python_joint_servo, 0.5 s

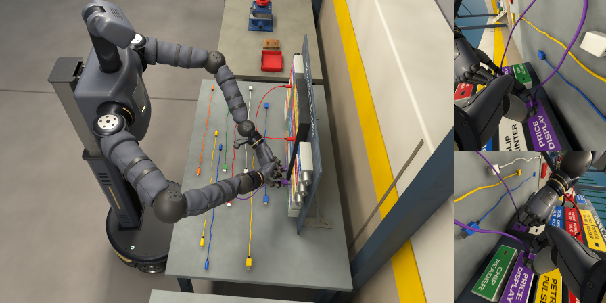R joints 86 54 -115 95 -18 -4 38, 651 -219 142, 82 -7 -57, 9 100 0, 6, tips 16 31 124, 16 60 125, 7 45 63, -10 42 56, -22 41 51. L joints 78 5 -117 67 -6 -15 36, 661 -113 78, 81 -7 -58, 9 100 1, 6, tips 16 -32 124, 15 -60 126, 6 -45 63, -11 -43 56, -22 -42 51. Torso joints 737. Base. Camera 435 -960 1260, 0 62 -78, 100 -1 0
right.servo_j([1.496, 0.939, -2.009, 1.650, -0.319, -0.077, 0.667])
right.gripper.move(0.006)
right.move_thumb(0.016, 0.031, 0.124)
right.move_index(0.016, 0.060, 0.125)
right.move_middle(0.007, 0.045, 0.063)
right.move_ring(-0.010, 0.042, 0.056)
right.move_little(-0.022, 0.041, 0.051)
left.servo_j([1.364, 0.091, -2.046, 1.174, -0.099, -0.269, 0.635])
left.gripper.move(0.006)
left.move_thumb(0.016, -0.032, 0.124)
left.move_index(0.015, -0.060, 0.126)
left.move_middle(0.006, -0.045, 0.063)
left.move_ring(-0.011, -0.043, 0.056)
left.move_little(-0.022, -0.042, 0.051)
torso.move(0.737)
base.move(0.000, 0.000, 0.000)

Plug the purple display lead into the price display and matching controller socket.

right.servo_j([1.482, 0.924, -1.990, 1.606, -0.320, -0.051, 0.668])
right.gripper.move(0.000)
right.move_thumb(0.017, 0.046, 0.119)
right.move_index(0.018, 0.046, 0.120)
right.move_little(-0.021, 0.041, 0.052)
left.servo_j([1.355, 0.082, -2.040, 1.126, -0.102, -0.232, 0.633])
left.gripper.move(0.000)
left.move_thumb(0.016, -0.048, 0.119)
left.move_index(0.018, -0.044, 0.120)
